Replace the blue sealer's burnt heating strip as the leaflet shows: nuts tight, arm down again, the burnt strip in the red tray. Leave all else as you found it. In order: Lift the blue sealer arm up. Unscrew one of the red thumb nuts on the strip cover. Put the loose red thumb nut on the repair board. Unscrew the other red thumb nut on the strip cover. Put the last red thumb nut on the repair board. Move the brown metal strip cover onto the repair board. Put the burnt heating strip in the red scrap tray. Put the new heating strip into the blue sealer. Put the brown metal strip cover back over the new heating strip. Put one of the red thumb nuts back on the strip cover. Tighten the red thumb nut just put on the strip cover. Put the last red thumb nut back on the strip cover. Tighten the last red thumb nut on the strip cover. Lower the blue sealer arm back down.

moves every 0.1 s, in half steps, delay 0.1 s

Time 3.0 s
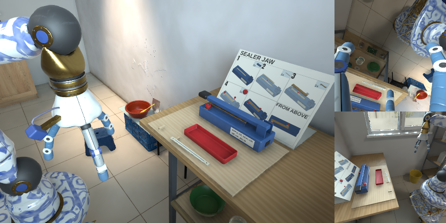C533 R458584343500600500440500580142t500418647i571541647m429541647e382548356

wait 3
Re496492498
Re494486496
R500502500e492482496
Re492480496
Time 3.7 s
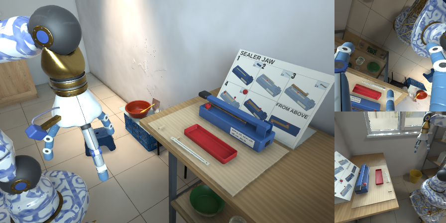C533 R458584343500600500440500580142t500418647i571541647m429541647e382547355

Re492476494
Re492472494
Re490470497
Re490468497
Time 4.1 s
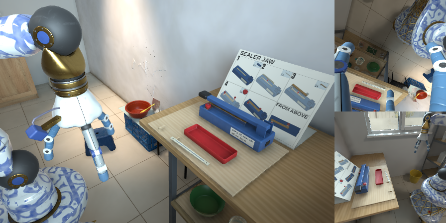C533 R458584343500600500440500580142t500418647i571541647m429541647e380542355

Re490464495
Re492462494
Re492462496
Re494462496
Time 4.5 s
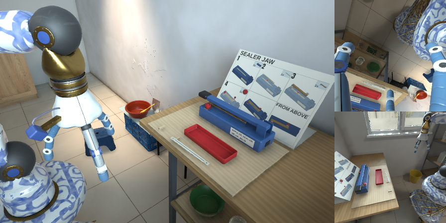C533 R458584343500600500440500580142t500418647i571541647m429541647e378534354

R498500500e494460496
Re494460498
Re496460498
Re498460498
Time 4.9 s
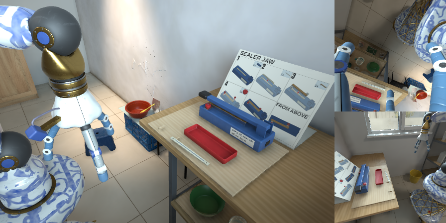C533 R458584343500600500440500580142t500418647i571541647m429541647e377525353

Re500458500
Re500458500
Re502458500
Re504458502
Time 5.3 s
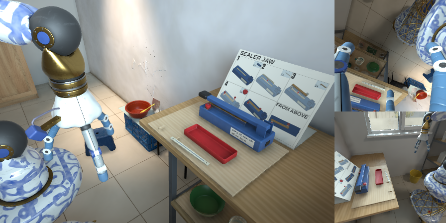C533 R458584343500600500440500580142t500418647i571541647m429541647e377516353

Re504458502
R500498500e506458502
Re506456504
Re506462504
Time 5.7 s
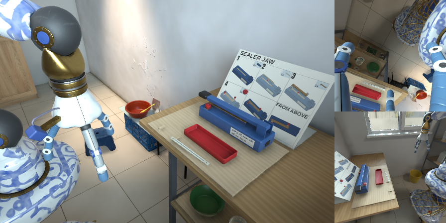C533 R458584343500600500440500580142t500418647i571541647m429541647e379507354

Re504470504
Re504478502
Re504482502
R500496500
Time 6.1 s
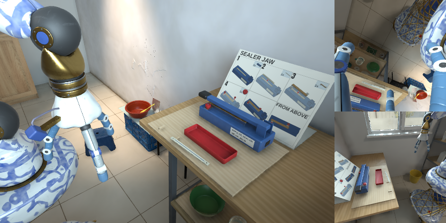C533 R458584343500600500440500580142t500418647i571541647m429541647e381500355

Re502490500
hold
hold
hold
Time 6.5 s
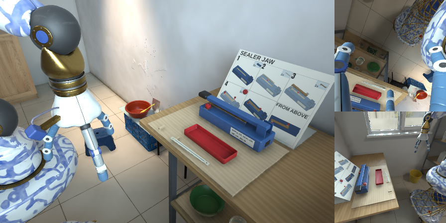C533 R458584343500600500440500580142t500418647i571541647m429541647e381497355

hold
B501499500
B506493500
B513484500
B521475500
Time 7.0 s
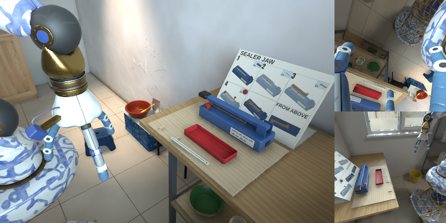C533 R459584342500600500440500580142t500418647i571541647m429541647e383498354

B528467500
B534460501
B537455501
B540452500
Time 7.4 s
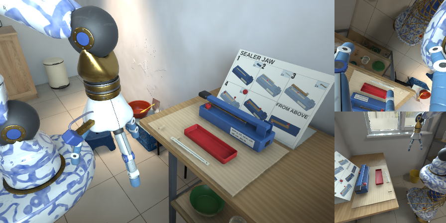C533 R477584338500600500440500580142t500418647i571541647m429541647e400498350

R500500500 B542451500
B541452501
B539454501
B534459500
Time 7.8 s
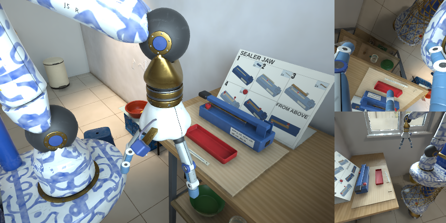C533 R504584333500600500440500580142t500418647i571541647m429541647e427498344

B529465500
B523473500
B515482500
B507491500
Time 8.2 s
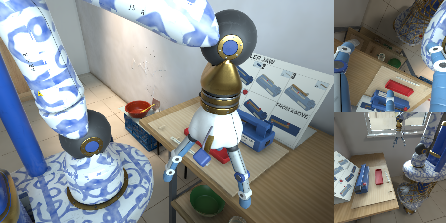C533 R524584328500600500440500580142t500418647i571541647m429541647e446498340

hold
hold
hold
hold
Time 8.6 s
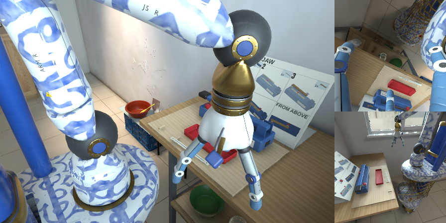C533 R526584327500600500440500580142t500418647i571541647m429541647e449498339

R496504530500496492500t500504500i496498500m504498500
R490506563497492486500t500510500i491495500m508495500
R485508585495488480500t500512500i490494500m510494500
R486512601497486476500t500510500i491495500m509495500
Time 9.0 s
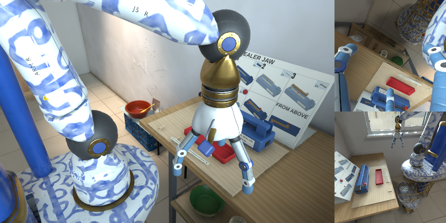C533 R525585336507600498437506577132t500426647i564537647m436537647e444499337

R485514607497484476500t500507500i491495500m509495500
R483512607495484476500t500505500i491495500m509495500
R483512607495484476500t500505500i491495500m509495500
R485514609494484474500t500506500i491495500m509495500
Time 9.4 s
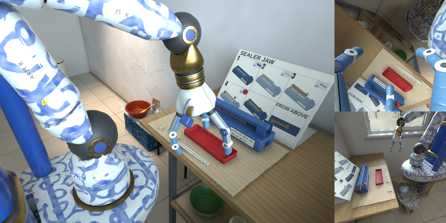C533 R522588359526596494431522569108t500436647i553531647m447531647e435502333

R485514607495486476500t500507500i491494500m509495500
R485514609495486476500t500508500i491494500m510494500
R485514609493484476500t500508500i490494500m510494500
R485514607493484476500t500508500i490494500m510494500
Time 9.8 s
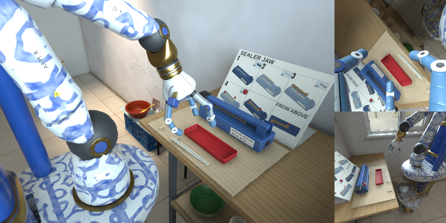C533 R519591383544589492430540559085t500445647i542524647m458524647e436500338

R485514609493486476500t500508500i491495500m509495500
R485516609491486479500t500509500i495498500m505497500
R485516611489486479500t500512500i497498500m503498500
R485516611489486477500t500504499i493496498m507496498
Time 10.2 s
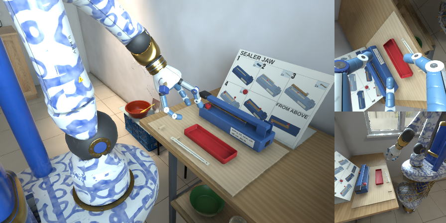C533 R517593406560580490433557548064t500455647i533519647m467519647e447497351

R485514611491486477500t500517495i477487491m523487491
R485514611489488477500t500504500i501501500m499500500
R485516611486488475500i507504502
R487518609486488475500
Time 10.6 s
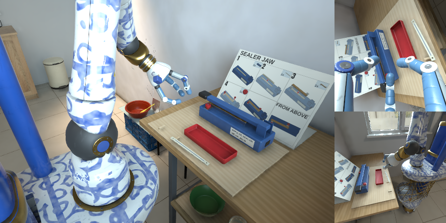C533 R514596430573567488440572536041t500467646i523513645m477513645e472500372

R487516609486490475500m495503501
R487516607484490475500
R487516607484490475500
R487516607484490475500e488588605
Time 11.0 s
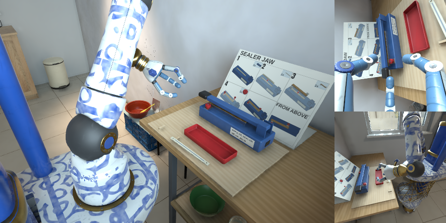C533 R511599453585552487452585523055t500464647i531518646m469518647e482514399

R489520607482490473500
R496526604480492473500e455594589
R510536596482492475500e449592575
R527546581487492479500
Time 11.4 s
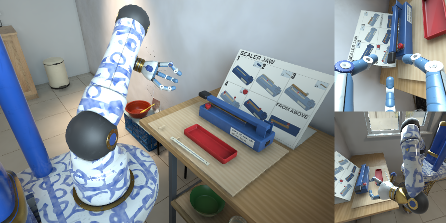C533 R509603476593534485467594509055t500464647i531518646m469518647e476534421

R553560547493494486500
R569568514
R568560498
R554546495
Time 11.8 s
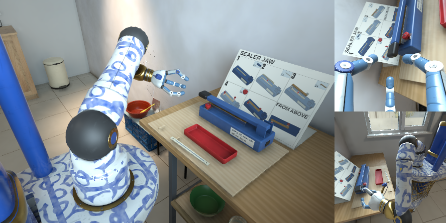C533 R521616485596526486475597504055t500464647i531518646m469518647e474550430

R532526494
hold
hold
hold
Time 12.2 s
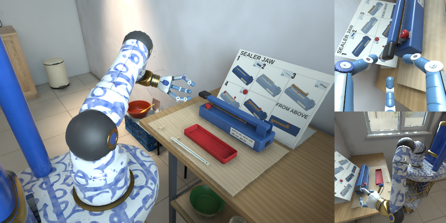C533 R526621484596526486475597504055t500464647i531518646m469518647e477554430

hold
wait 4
R526504496
R550510493
R556514491500502500500
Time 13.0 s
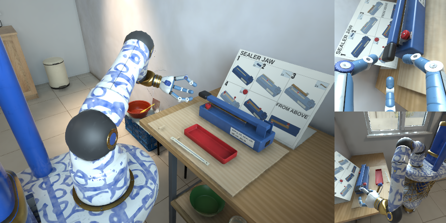C533 R530621483596526486475597504055t500464647i531518646m469518647e478554430

R550514491
R546512493
R540510494e526508494
R524506497
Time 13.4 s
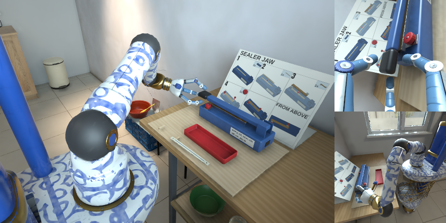C533 R540624482596526485475597504055t500464647i531518646m469518647e483555429

hold
hold
Rt500503500i498499500m503499500
Rt500509500i493497500m507496500
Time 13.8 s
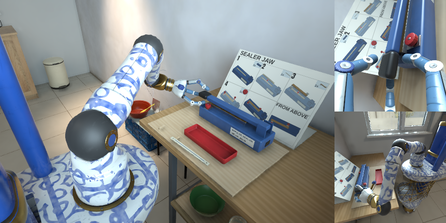C533 R542625481596526485475597504055t500464647i531517646m469518647e486556429

Rt500512500i490495500m510494500
Rt500503500i498499500m502499500
Rt500505498i494497498m506497498
Rt500508497i490494496m510494496
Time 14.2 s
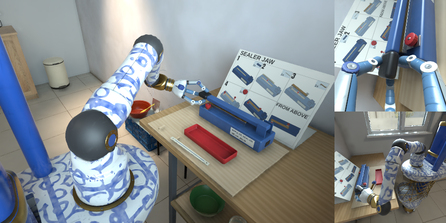C533 R542625481596526486475597504039t500473647i524514646m476514647e486556429

Rt500510497i488493496m512493496
hold
hold
hold
R502464496509500509500
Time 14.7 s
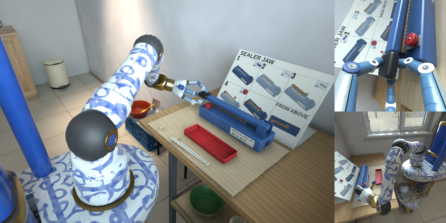C533 R542625481596525486475597504026t500476646i517512645m484512645e486556429

R504428494519500517500
R507402488527500520500
R513392483532500524500
R518388475534500524500e523392412
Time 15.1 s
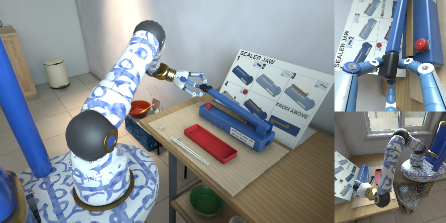C533 R543612481593536490466593516026t500477646i516512644m484512645e488542421

R524388468534502526500e520400403
R528394462532502526500e510410399
R533398456532502526500e502420396
R539402450532502526500
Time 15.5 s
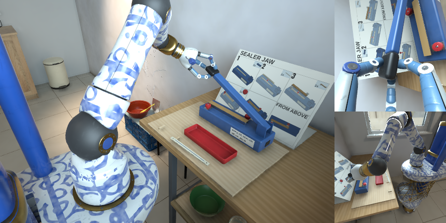C533 R547590475585553501450578537026t500477646i516512644m484512645e491520401

R541406443534500526500
R546412439534500526500
R550418433532502526500
R554426429532502526500
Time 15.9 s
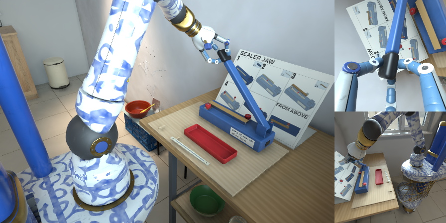C533 R556570464573566516437557554026t500477646i516512644m484512645e488506378

R557430422534500526500
R561438418534500526500
R563446416534500526500
R567456414534500526500
